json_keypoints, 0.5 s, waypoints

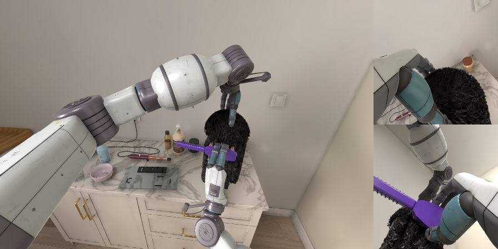R 645 -70 357, 95 -24 19, -19 2 98, 53, tips 21 19 153, 29 92 155, 6 92 155. L 788 -110 461, 1 -1 -100, -100 -2 -1, 119, tips 22 13 151, 30 -129 154, 6 -130 155. Base. Head 6 29. Camera 150 8 751, 87 9 -48, 10 -100 0
{"right": {"points": [531.1, -40.7, 334.8, 652.2, -70.6, 321.4, 638.5, -69.3, 393.0], "thumb": [20.7, 18.9, 153.3], "index": [29.5, 91.9, 154.6], "middle": [5.9, 92.5, 155.2]}, "left": {"points": [786.9, -108.8, 581.0, 718.6, -111.4, 460.4, 857.6, -108.4, 461.7], "thumb": [22.5, 12.6, 150.9], "index": [29.5, -128.6, 153.7], "middle": [5.5, -130.0, 154.6]}, "base": [0.0, 0.0, 0.000], "head": [0.098, 0.498]}

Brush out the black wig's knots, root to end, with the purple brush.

{"right": {"points": [546.5, -44.2, 289.8, 665.6, -73.6, 304.2, 645.6, -70.0, 358.9], "thumb": [26.0, 71.8, 136.4], "index": [29.1, 57.2, 143.7], "middle": [6.7, 71.8, 148.8]}, "left": {"points": [785.7, -106.8, 569.0, 722.1, -108.4, 449.2, 848.5, -105.9, 448.8], "thumb": [17.0, 7.7, 151.8], "index": [27.3, -112.5, 157.7], "middle": [6.2, -124.0, 156.1]}, "base": [-0.1, 0.0, 0.000]}
